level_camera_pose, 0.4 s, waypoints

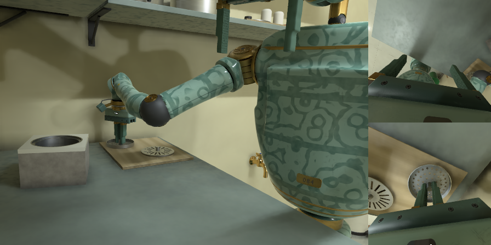R -233 265 1010, 0 100 1, -91 -1 41, 13. L 112 -48 463, 0 100 0, -74 0 67, 110. Camera 1116, 1 18 98, 100 -4 0
R442566503500600501409499541013 L528488366500600500426500567110

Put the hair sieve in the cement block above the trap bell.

R442560502500600501408499538000
